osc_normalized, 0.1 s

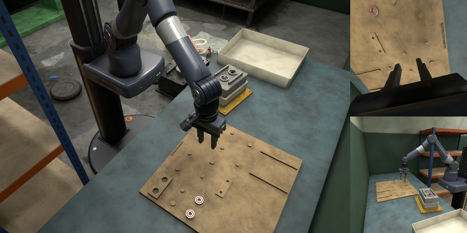R 586 -163 113, 12 1 -99, -99 3 -12, 39. Base. Camera 800 -662 811, -39 56 -73, 82 58 0

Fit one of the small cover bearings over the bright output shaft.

[0.060, -0.136, -0.023, -0.001, 0.030, 0.019, 0.29, 0.000, 0.000, 0.000]
